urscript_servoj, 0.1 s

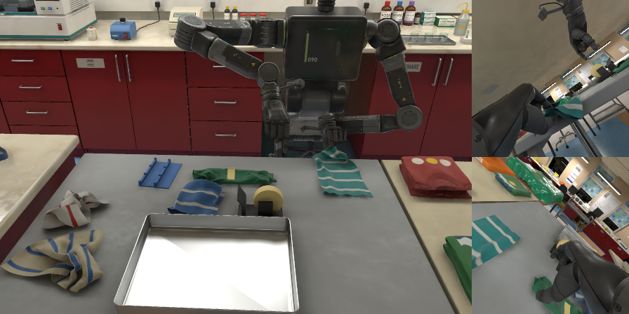R joints 109 53 -122 126 37 -53 84, 472 -173 920, 16 4 -99, 96 21 16, 51, tips 15 2 125, 15 92 126, 6 44 74, -10 40 66, -21 39 59. L joints 33 21 -108 109 -75 -105 97, 332 21 813, 88 0 -47, -47 0 -88, 0, tips 15 -39 123, 16 -54 125, 7 -45 63, -10 -42 56, -22 -42 51. Torso joints 276. Base. Camera 1579 -262 1520, -86 -4 -51, -5 100 0
servoj([1.9045, 0.9295, -2.1214, 2.1936, 0.6412, -0.9245, 1.4605]) # right
rq_move(120) # right
set_thumb([0.015, 0.002, 0.125]) # right
set_index([0.015, 0.092, 0.126]) # right
set_middle([0.006, 0.044, 0.074]) # right
set_ring([-0.010, 0.040, 0.066]) # right
set_little([-0.021, 0.039, 0.059]) # right
servoj([0.5675, 0.3718, -1.8774, 1.8993, -1.3042, -1.8355, 1.7000]) # left
rq_move(255) # left
set_thumb([0.015, -0.039, 0.123]) # left
set_index([0.016, -0.054, 0.125]) # left
set_middle([0.007, -0.045, 0.063]) # left
set_ring([-0.010, -0.042, 0.056]) # left
set_little([-0.022, -0.042, 0.051]) # left
set_torso([0.276])
set_base([0.000, 0.000, 0.0000])

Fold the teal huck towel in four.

servoj([1.8575, 0.7973, -2.0755, 2.1654, 0.6707, -1.0313, 1.5548]) # right
rq_move(123) # right
set_thumb([0.015, 0.004, 0.125]) # right
set_index([0.015, 0.091, 0.126]) # right
set_middle([0.006, 0.044, 0.073]) # right
set_ring([-0.010, 0.041, 0.066]) # right
set_little([-0.021, 0.038, 0.059]) # right
set_thumb([0.016, -0.050, 0.119]) # left
set_index([0.018, -0.042, 0.120]) # left
set_little([-0.021, -0.041, 0.051]) # left
set_base([0.000, 0.000, -0.0001])
